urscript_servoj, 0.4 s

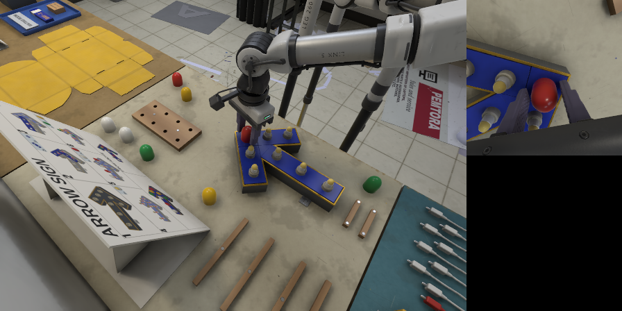R joints -57 103 104 130 88 71 -57, 605 -35 60, 0 0 -100, -24 -97 0, 44. Torso joints 647. Base. Camera 977 205 548, -48 -36 -80, -64 77 4
servoj([-0.9887, 1.8053, 1.8197, 2.2647, 1.5398, 1.2321, -0.9937])
rq_move(154)
set_torso([0.647])
set_base([0.000, 0.000, 0.0000])

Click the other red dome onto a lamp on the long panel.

servoj([-1.0059, 1.8486, 1.7408, 2.2699, 1.4557, 1.2662, -0.9752])
set_base([0.000, 0.000, -0.0001])
